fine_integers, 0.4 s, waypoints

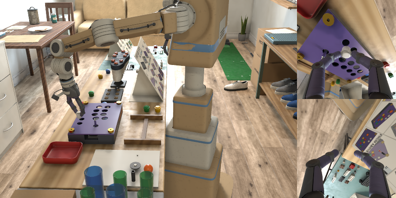R 238 -368 162, 0 0 -100, 72 69 0, 36, tips 0 -27 146, 0 26 147. L 422 458 111, -8 -19 -98, 93 -38 0, 23, tips 0 19 146, 0 -20 147. Base. Camera -313 1497 749, 32 -84 -43, -94 -35 -2
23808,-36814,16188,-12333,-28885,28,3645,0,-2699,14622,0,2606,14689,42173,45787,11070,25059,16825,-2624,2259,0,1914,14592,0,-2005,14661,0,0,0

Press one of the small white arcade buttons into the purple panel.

23798,-36805,16191,-12334,-28887,20,3616,0,-2700,14626,0,2597,14695,42313,45867,10288,25014,16907,-2466,783,0,1026,14307,0,-681,14249,0,3,0
